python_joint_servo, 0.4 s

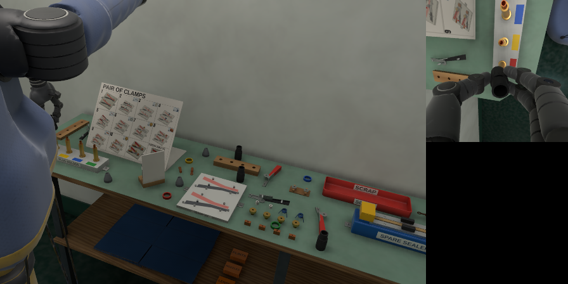R joints 97 19 -116 111 -70 -11 32, 685 -28 163, 15 -8 -99, -84 51 -17, 19, tips 0 -21 176, 15 21 178, -15 22 178. Torso joints 842. Base. Camera -735 -443 863, 85 -16 -49, -16 -99 6
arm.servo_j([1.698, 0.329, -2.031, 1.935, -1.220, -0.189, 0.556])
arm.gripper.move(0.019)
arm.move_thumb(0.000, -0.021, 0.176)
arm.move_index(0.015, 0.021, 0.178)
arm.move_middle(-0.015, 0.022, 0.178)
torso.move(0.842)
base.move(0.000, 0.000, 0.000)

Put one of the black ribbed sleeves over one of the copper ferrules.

arm.servo_j([1.668, 0.313, -2.038, 1.905, -1.204, -0.217, 0.544])
arm.gripper.move(0.005)
arm.move_thumb(0.000, -0.006, 0.171)
arm.move_index(0.015, 0.010, 0.174)
arm.move_middle(-0.015, 0.011, 0.174)
base.move(0.000, 0.000, 0.001)
